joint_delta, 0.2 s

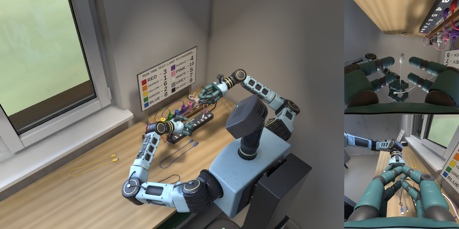R joints 31 65 -13 111 133 -66 38, 454 -168 341, 16 95 -25, 99 -17 0, 0, tips 19 -3 132, 19 8 133, -19 6 132, -19 -6 132. L joints 59 32 -63 101 109 -51 -130, 450 -82 220, -7 -91 -41, 99 -3 -10, 23, tips 19 20 109, 19 -20 109, -19 -19 109, -19 20 109. Torso joints 677. Base. Camera -286 624 1294, 56 -44 -70, -64 -77 -2

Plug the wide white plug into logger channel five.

R500500500500500500501500t500511494i500481491m500484492r500516493 L622519388625220516890499t500500500i500500500m500500500r500499500 B500500500
